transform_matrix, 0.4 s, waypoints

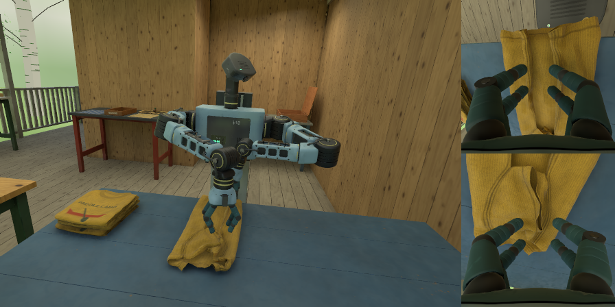R 540 43 87, 5 0 -100, -29 96 -2, 40, tips 19 -28 131, 19 28 131, -19 28 131, -19 -28 131. L 263 13 72, -7 -34 -94, 7 93 -35, 29, tips 18 23 131, 19 -23 131, -19 -23 131, -19 23 131. Base. Camera 1215 129 533, -95 -10 -29, -12 99 6
right matrix: -0.955 -0.293 0.047 0.540 -0.294 0.956 -0.005 0.043 -0.043 -0.019 -0.999 0.087; gripper: 0.040; thumb: 0.019 -0.028 0.131; index: 0.019 0.028 0.131; middle: -0.019 0.028 0.131; ring: -0.019 -0.028 0.131
left matrix: -0.995 0.066 -0.072 0.263 0.087 0.935 -0.344 0.013 0.044 -0.349 -0.936 0.072; gripper: 0.029; thumb: 0.018 0.023 0.131; index: 0.019 -0.023 0.131; middle: -0.019 -0.023 0.131; ring: -0.019 0.023 0.131
base: 0.000 0.000 0.000

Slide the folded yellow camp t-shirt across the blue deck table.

right matrix: -0.940 -0.338 0.051 0.544 -0.339 0.941 -0.008 0.028 -0.046 -0.025 -0.999 0.095
left gripper: 0.030
